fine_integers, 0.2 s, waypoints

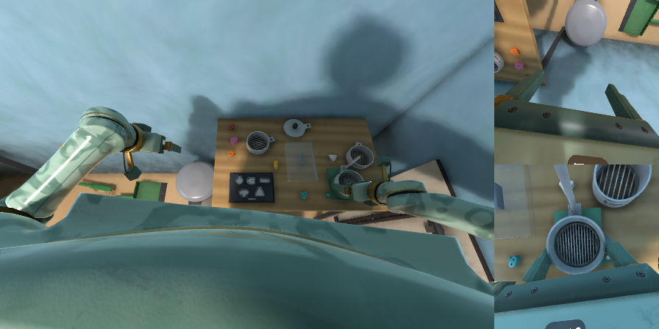R 339 -327 52, 41 11 -90, 27 -96 0, 88. L 352 308 163, 33 -1 -94, 0 100 -1, 110. Base. Camera 113 7 670, 39 5 -92, 12 -99 0
33918,-32650,5247,-29828,-4123,-6695,8842,35181,30842,16264,-21,28034,-112,11000,0,0,0

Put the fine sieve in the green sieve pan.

33940,-32648,5115,-29830,-4123,-6691,11000,35212,30846,16261,-21,28035,-114,11000,3,25,-2
